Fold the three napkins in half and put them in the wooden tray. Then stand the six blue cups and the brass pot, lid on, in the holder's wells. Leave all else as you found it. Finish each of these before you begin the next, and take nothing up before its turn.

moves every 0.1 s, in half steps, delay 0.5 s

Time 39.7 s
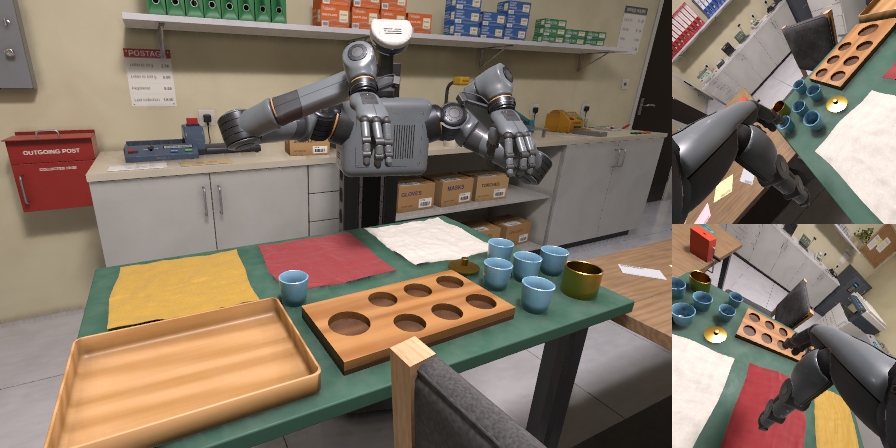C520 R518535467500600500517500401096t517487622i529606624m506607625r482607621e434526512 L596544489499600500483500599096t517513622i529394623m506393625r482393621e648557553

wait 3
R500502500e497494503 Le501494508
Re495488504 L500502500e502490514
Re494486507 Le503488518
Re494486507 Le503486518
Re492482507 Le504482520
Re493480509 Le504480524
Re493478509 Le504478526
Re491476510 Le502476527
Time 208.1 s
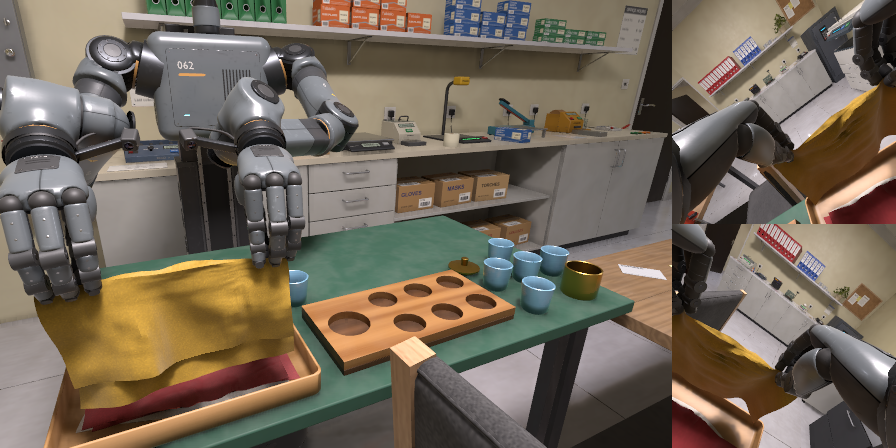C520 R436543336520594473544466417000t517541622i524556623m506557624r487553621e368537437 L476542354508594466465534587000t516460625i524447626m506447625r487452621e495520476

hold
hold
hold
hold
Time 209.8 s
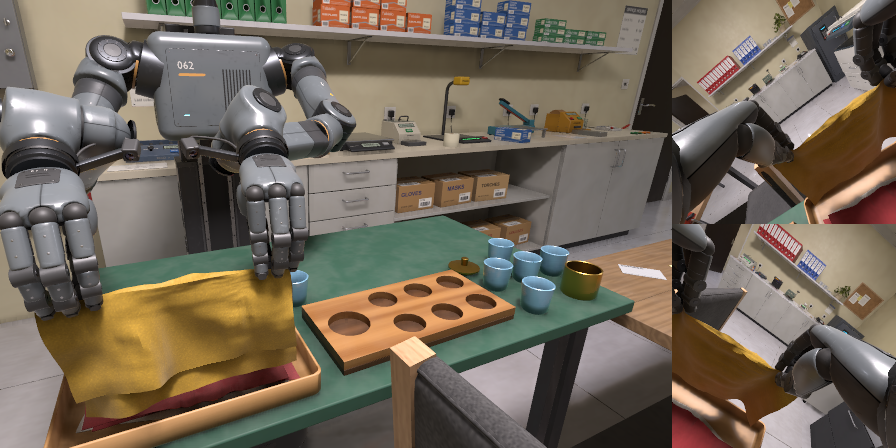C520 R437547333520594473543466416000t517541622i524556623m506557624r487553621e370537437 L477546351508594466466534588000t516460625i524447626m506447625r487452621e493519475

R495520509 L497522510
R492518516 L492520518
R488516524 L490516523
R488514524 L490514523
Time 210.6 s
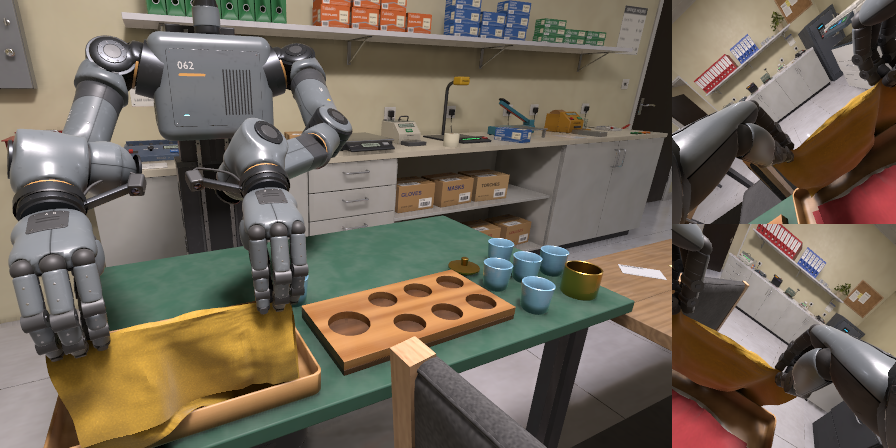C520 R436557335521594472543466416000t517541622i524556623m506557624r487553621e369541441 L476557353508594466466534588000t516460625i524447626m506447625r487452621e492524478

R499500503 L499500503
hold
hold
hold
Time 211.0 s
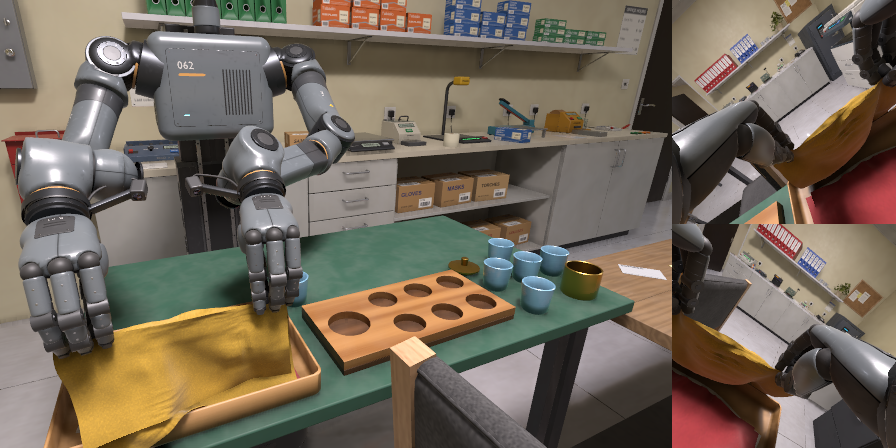C520 R435560338521594472543466416000t517541622i524556623m506557624r487553621e367544444 L474559357508594466466534588000t516460625i524447626m506447625r487452621e494527480

hold
hold
hold
hold
hold
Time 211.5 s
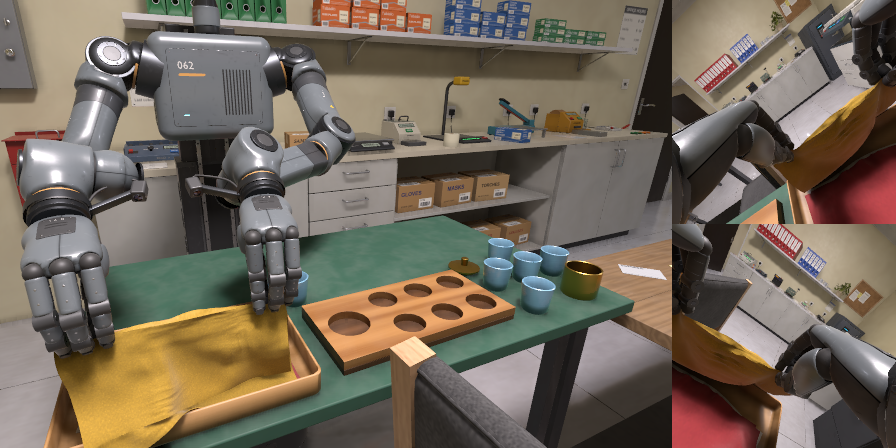C520 R435560339521594472543466416000t517541622i524556623m506557624r487553621e366544444 L474559357508594466466534588000t516460625i524447626m506447625r487452621e494527480

R499496503
R498492505 L499496503
R496486510 L498494505
R495482513 L497494508
R495478513 L497494508e509496501
R495478513 L499492507
R495480513 L498492505
R495482513498500501500 L498496505
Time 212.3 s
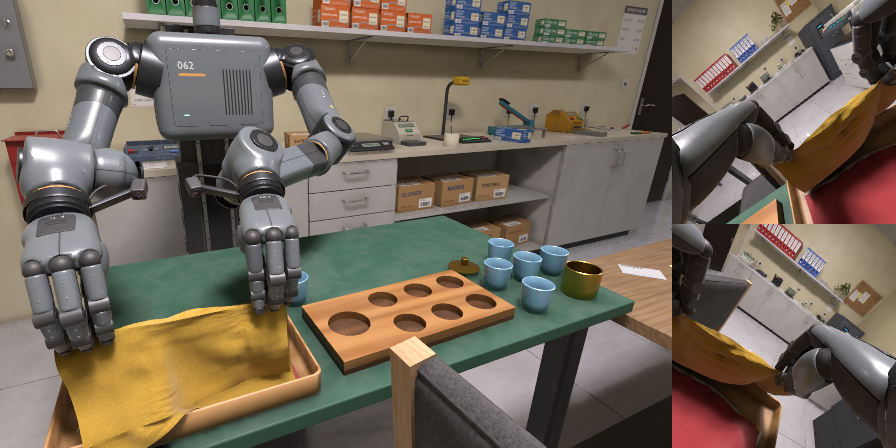C520 R434559339521594472543466416000t517541622i524556623m506557624r487553621e366544445 L474559357508594466466534588000t516460625i524447626m506447625r487452621e494528481

R496484510 L498496505
R497488508 L498496505
hold
hold
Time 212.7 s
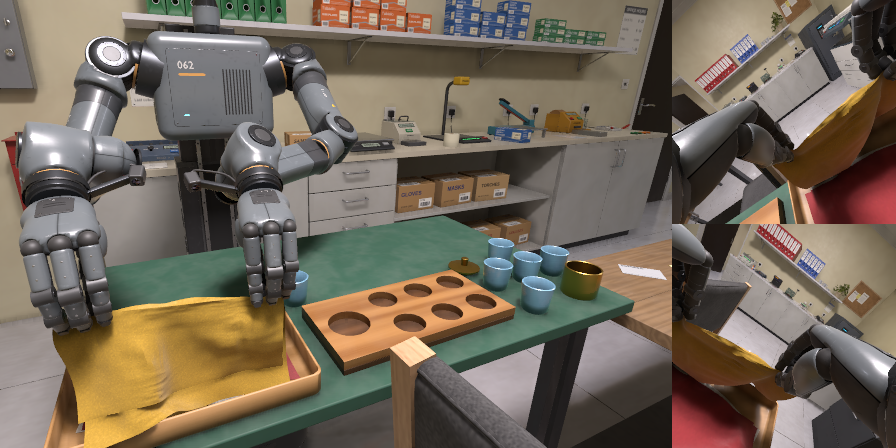C520 R433554342521594472543466416000t517541622i524557623m506557624r487553621e364545446 L473557359508594466466534587000t516460625i524447626m506447625r487452621e496527481

hold
hold
hold
hold
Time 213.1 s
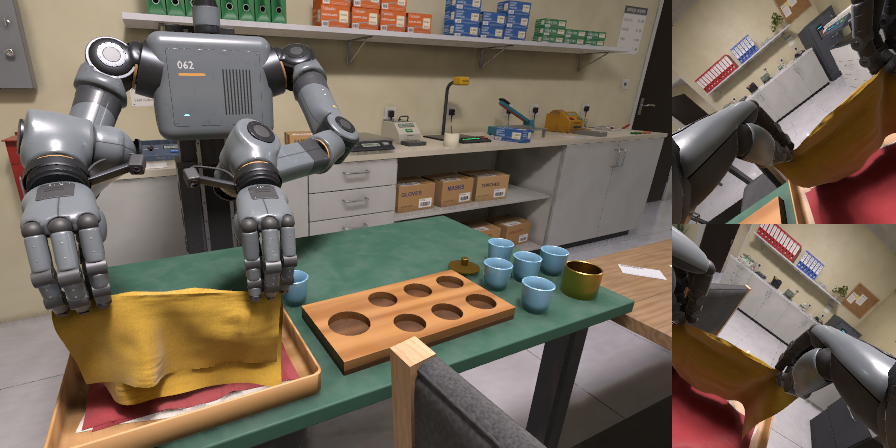C520 R432551344520594471543465417000t517541622i524557623m506557624r487553621e363545446 L473556360508594466466534588000t516460625i524447626m506447625r487452621e496528482

hold
hold
hold
hold
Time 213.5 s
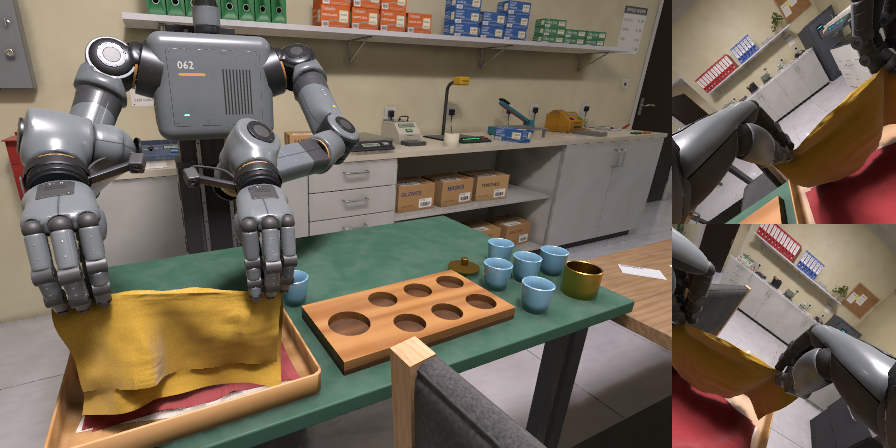C520 R432551344520594471543465417000t517541622i524557623m506557624r487553621e363545446 L473557360508594466466534588000t516460625i524447626m506447625r487452621e496528482

hold
R501500493 L503496497
R505502485 L504494494
R507506480 L505494491
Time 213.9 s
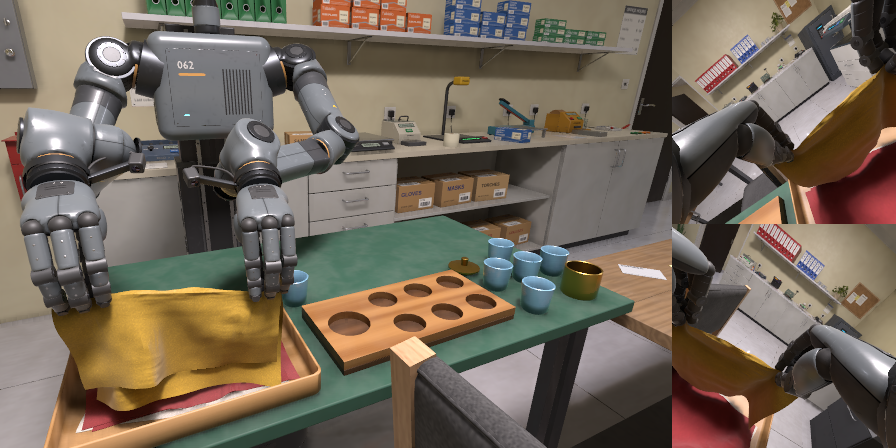C520 R432551344520594471543465417000t517541622i524557623m506557624r487553621e363545446 L473556360508594466466534588000t516460625i524447626m506447625r487452621e496528482

R508508477503500501500 L507494491503498501500
R509508479 L506494493
R505510485 L505496496
R501512493
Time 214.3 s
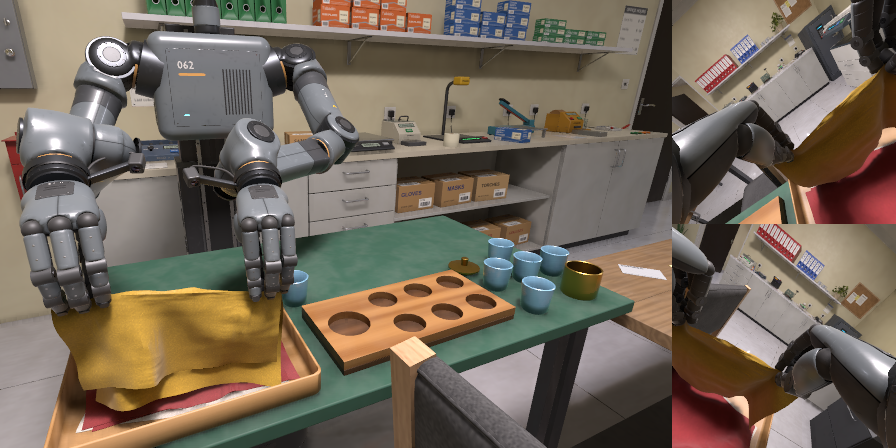C520 R433552343520594471543465417000t517541622i524557623m506557624r487553621e364544445 L473556359508594466466534588000t516460625i524447626m506447625r487452621e496527481

R499512503 L502502504
R495514513 L496508512
R490514519 L494512518
R489514522 L494514518
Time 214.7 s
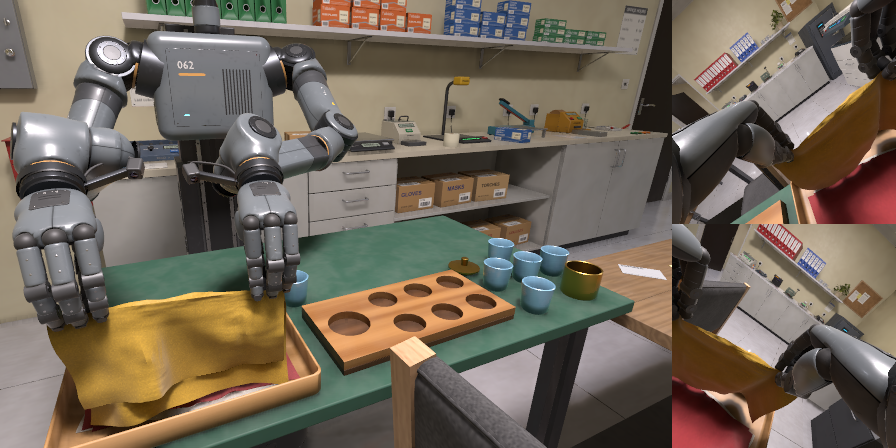C520 R434554339520594473543467416000t517541622i524557623m506557624r487553621e366542442 L474555358507594467465533588000t516460625i524447626m506447625r487452621e495526480

R490516517 L493516514
R495518509 L496520506
R500518500 L501518497
R502516495 L504516494
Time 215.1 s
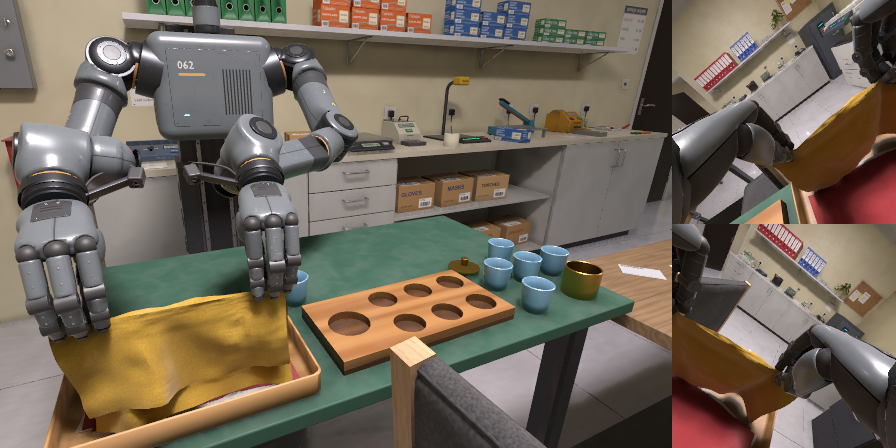C520 R434557340520594473543467416000t517541622i524557623m506557624r487553621e365544445 L474556359507594467465533588000t516460625i524447626m506447625r487452621e496527481

R502512495 L504512494
hold
hold
hold
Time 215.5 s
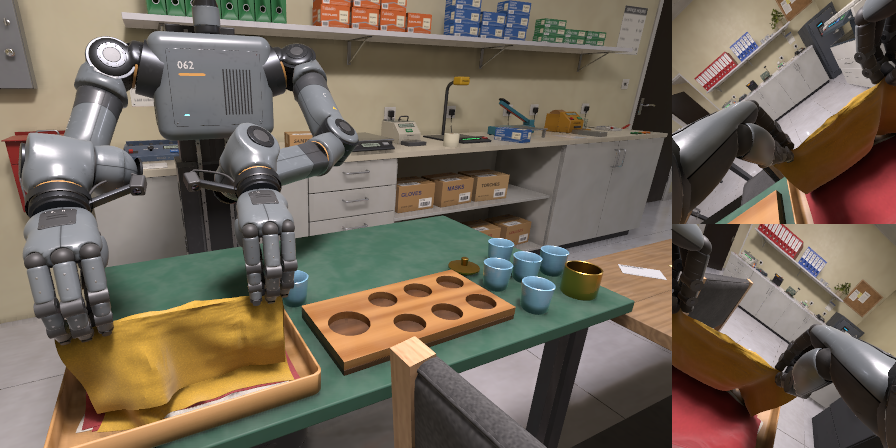C520 R432560343520594472543466416000t517541622i524557623m506557624r487553621e364546447 L473560361507594467465533588000t516460625i524447626m506447625r487452621e495529482

hold
R497502503 L500504504
R495506509 L496506510
R493508514 L493508516497500499500
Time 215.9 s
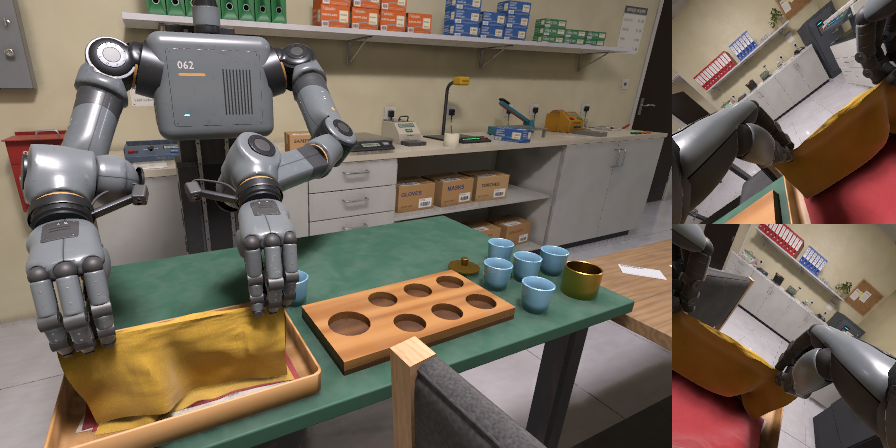C520 R433562342520594473543467416000t517541622i524557623m506557624r487553621e364546447 L473562360507594467465533588000t516460625i524447626m506447625r487452621e495529482

R492510518497500499500 L492510518
R491514521 L491514521
R491516521 L490516523500502500500
R491516521 L491516521
R491516521 L491516521
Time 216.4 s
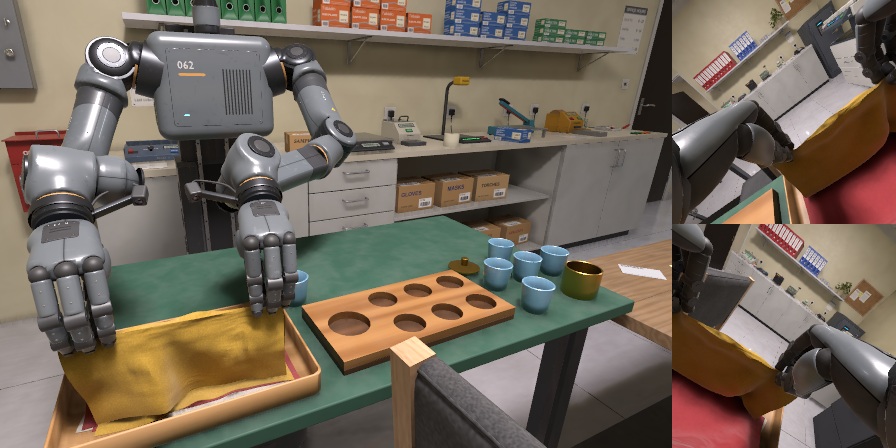C520 R432563343520594473543466416000t517541622i524557623m506557624r487553621e363547449 L472563361507594467465533588000t516460625i524447626m506447625r487452621e495531484

R491518521 L491518521
R490518519 L491520521e507510512
R490518519 L492518518
R492518518 L492518518
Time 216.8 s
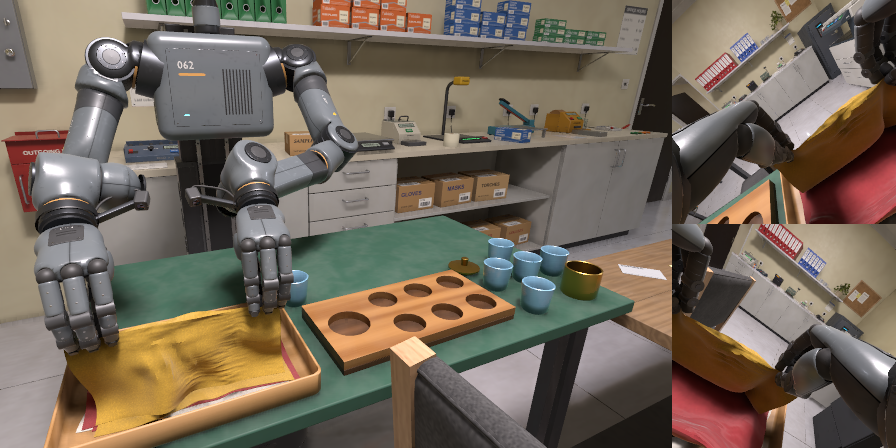C520 R430566348520594471543465417000t517541622i524557623m506557624r487553621e361550454 L470566366507594466466535587000t516460625i524447626m506447625r487452621e496534487

R490520519 L491520521
R490518519 L490520519
R492520518 L492520518
R492520516 L492522518
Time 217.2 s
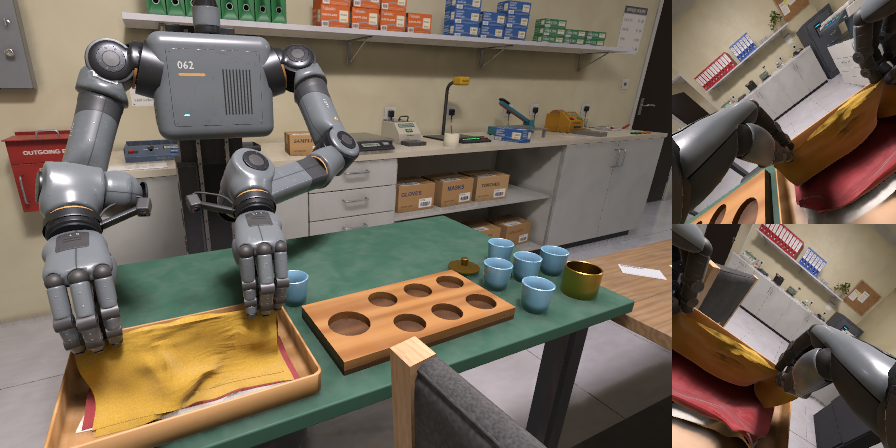C520 R428570352520594471543465417000t517541622i524557623m506557624r487553621e358553458 L468570370508594466466535587000t516460625i524447626m506447625r487452621e497537490

R492518516 L493520516
R493516514 L493518516
R494514511 L495514513
R497510508 L497510508
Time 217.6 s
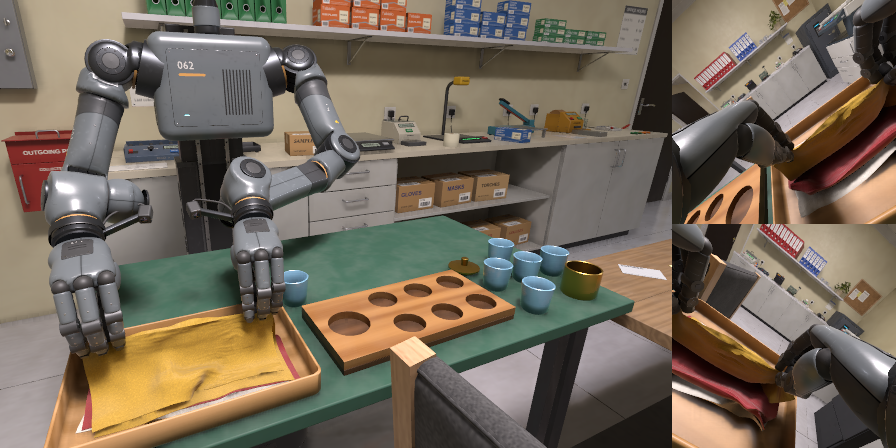C520 R426574356520594471543465417000t517541622i524557623m506557624r487553621e357555463 L467574374507594466466534587000t516460625i524447626m506447625r487452621e497540493

R498506505 L500506504
hold
hold
hold
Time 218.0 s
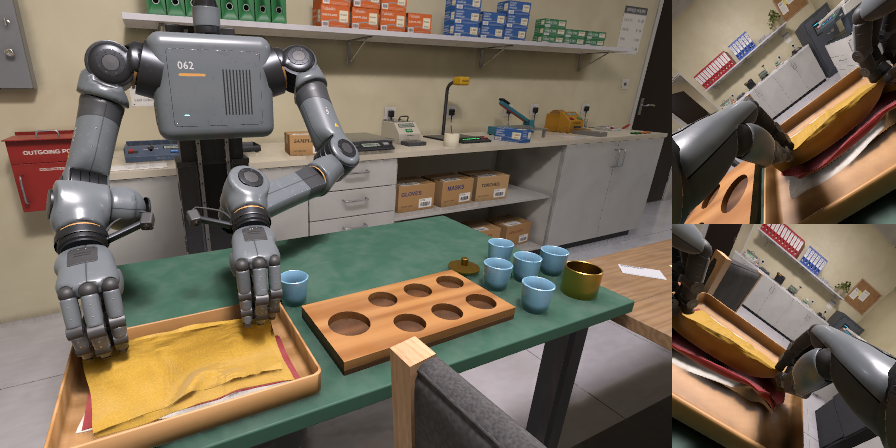C520 R425578360520594472543465417000t517541622i524557623m506557624r487553621e355556466 L465578378507594466466535587000t516460625i524447626m506447625r487452621e497542496

R501502497 L501500497
R502504495 L501502493
R503506492 L503506490
R503508492502498499500 L504508490
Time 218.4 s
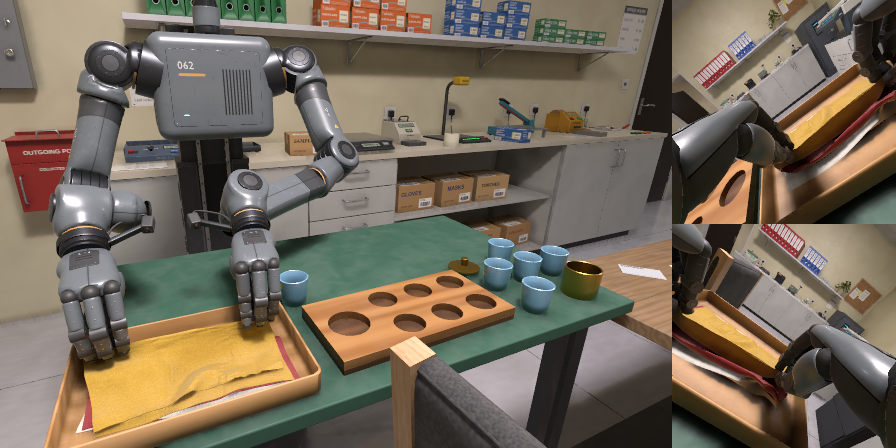C520 R425579361520594472543465417000t517541622i524557623m506557624r487553621e355556467 L465579379507594466466534587000t516460625i524447626m506447625r487452621e497542496

R503510492 L506510489
R503510492500500500500 L504510490
R502508495 L503508492
R501506497 L503506497
L502504499
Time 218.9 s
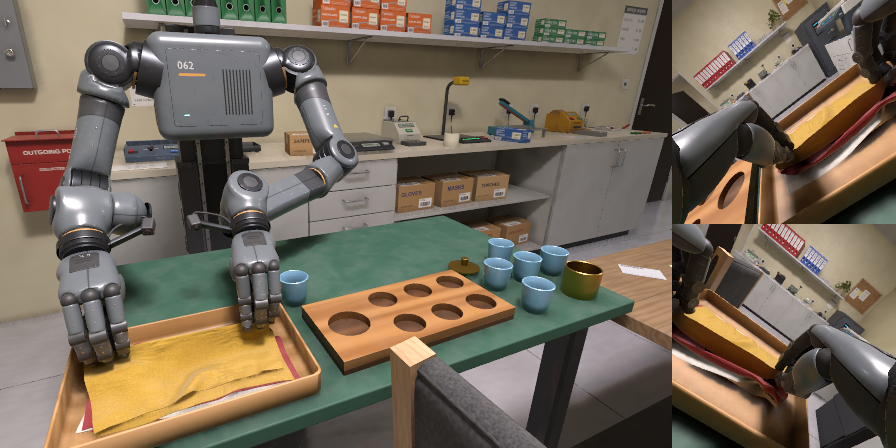C520 R425580359520594472543466417000t517541622i524556623m506557624r487553621e356556466 L465580377507594466466534588000t516460625i524447626m506447625r487452621e496542495

hold
R500500500 L500500500
hold
hold
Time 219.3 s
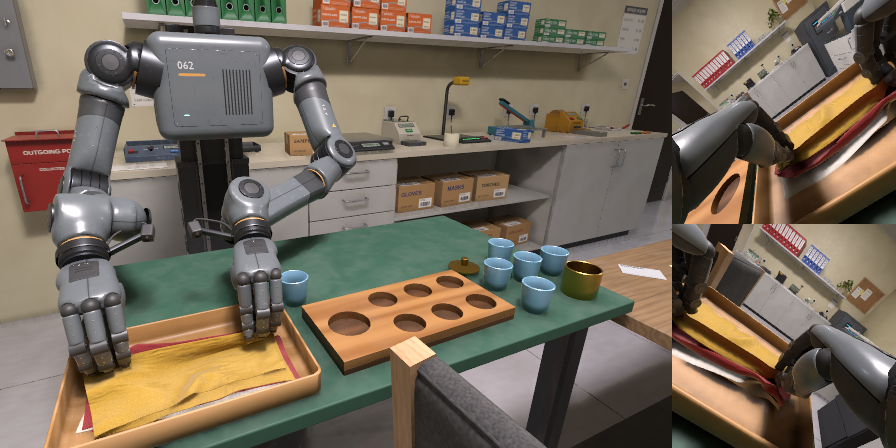C520 R426583358521594472544466417000t517541622i524557623m506557624r487553621e357556465 L466582375507594466466534588000t516460625i524447626m506447625r487452621e495541494

R501500497t501502500i500498500m500500499r500502500 L501500497t502489496i499507497m500502498r500498500
R502498495t500496501i500502501m500502500r499505500 L502498495t501494498i500504499m500502499r500497500
R502498495t500491502i501506501m500505501r499507499 L502498495t501503498i500495499m500495499r499493500
R502498495i500504501m500503501r499506500 L502498495t501497498i500499499m500500499r500496500
R503498497t500490501i501507501m500506501r499508500 L500498496t501503498i501494498m500495499r499492500
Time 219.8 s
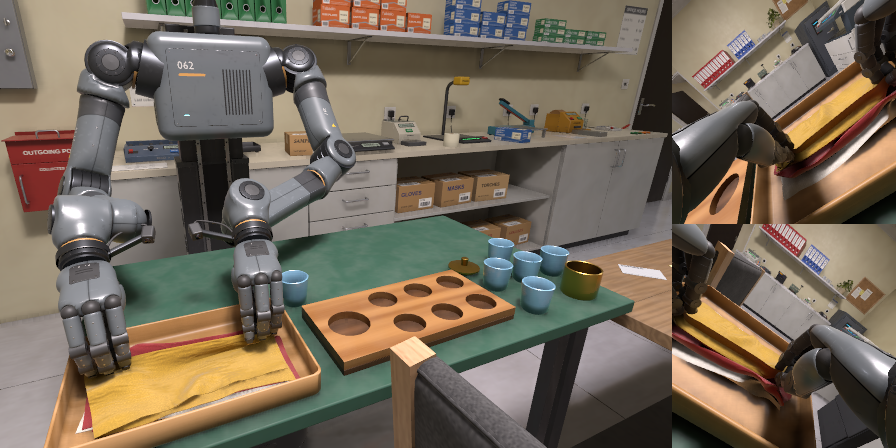C520 R426583358521594472544466417000t517541622i524557623m506557624r487553621e357556465 L466583375507594466466534588000t516460625i524447626m506447625r487452621e495541494

R503498497t500494500i500504500 L500498496t500509500i501489499m500491500r499493499
Lt500512500i501488499m500490500r499493499
Lt500508501i501493501r499492500
hold
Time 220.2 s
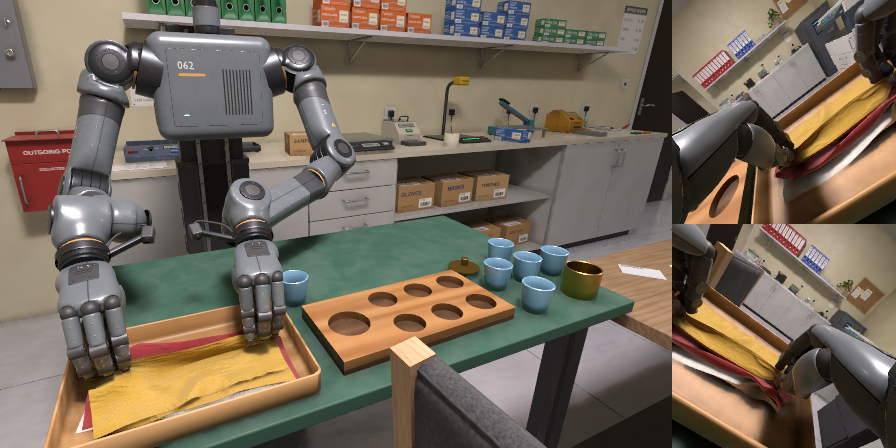C520 R426583357521594472544466417010t517534624i525561625m506561624r486560621e357555464 L467582374508594466466534588000t517461623i524446625m506445624r487447621e495541493

hold
hold
R498488501t500497500i500503500m500503500r500503500 L501488502t500503500i500497500m500496500r500497500e507494497
R498476501 L500476504e512492497
